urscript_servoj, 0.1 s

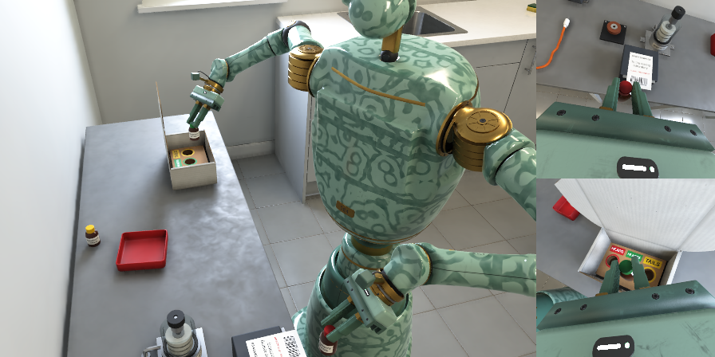R joints 98 134 -120 87 -45 53 -106, 169 -668 928, 74 10 -67, 13 -99 0, 22. L joints 75 72 -101 134 30 -49 -101, 442 219 938, 66 -34 -67, -46 -89 -1, 22. Torso joints 347. Base. Camera 908 563 1705, -54 -61 -58, -75 66 0
servoj([1.7039, 2.3307, -2.0967, 1.5154, -0.7791, 0.9189, -1.8427]) # right
rq_move(205) # right
servoj([1.3092, 1.2513, -1.7644, 2.3365, 0.5238, -0.8590, -1.7679]) # left
rq_move(204) # left
set_torso([0.347])
set_base([0.000, 0.000, 0.0000])

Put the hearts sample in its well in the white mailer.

servoj([1.7051, 2.3025, -2.1101, 1.5413, -0.7746, 0.8607, -1.7953]) # right
rq_move(212) # right
servoj([1.3097, 1.2504, -1.7644, 2.3351, 0.5247, -0.8582, -1.7686]) # left
rq_move(255) # left
set_base([0.000, 0.000, 0.0001])
